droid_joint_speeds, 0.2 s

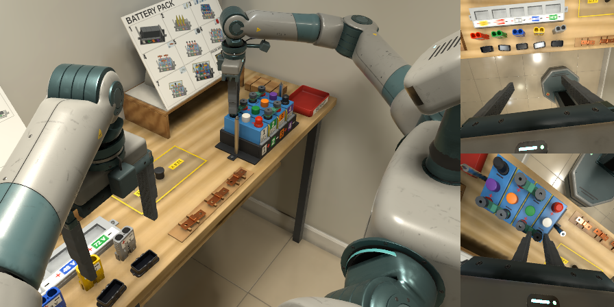R joints 97 51 -87 92 -86 98 19, 637 -362 133, -1 0 -100, -36 93 0, 31. L joints 124 56 -92 119 -60 103 -113, 451 287 292, 0 0 -100, 0 -100 0, 128. Torso joints 616. Base. Camera 81 565 803, 41 -67 -62, -85 -53 0

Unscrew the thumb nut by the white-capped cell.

[-0.01, 0.00, 0.02, -0.03, 0.02, 0.01, 2.03, 0.76, 0.00, 0.00, 0.00, 0.00, 0.00, 0.00, 0.00, 0.00, 0.000, 0.000, 0.000, 0.00]
